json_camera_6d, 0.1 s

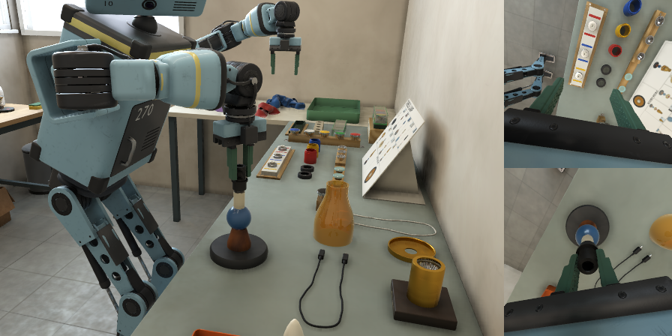R -27 10 931, -1 94 33, 82 -18 55, 27. L 121 -359 1535, -1 94 33, 98 7 -17, 74. Base. Camera 529, 2 -94 -33
{"right": {"position": [-0.027, 0.010, 0.931], "rotation": [-0.576, -0.279, 0.768, 0.817, -0.180, 0.547], "gripper": 0.027}, "left": {"position": [0.121, -0.359, 1.535], "rotation": [0.183, -0.319, 0.930, 0.983, 0.072, -0.169], "gripper": 0.074}, "base": [0.000, 0.000, 0.000]}

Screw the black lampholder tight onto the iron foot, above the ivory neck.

{"right": {"position": [-0.027, 0.011, 0.931], "rotation": [-0.108, -0.329, 0.938, 0.994, -0.021, 0.107], "gripper": 0.000}, "left": {"position": [0.121, -0.360, 1.535], "rotation": [0.183, -0.320, 0.930, 0.983, 0.072, -0.169], "gripper": 0.074}, "base": [0.000, 0.000, 0.000]}
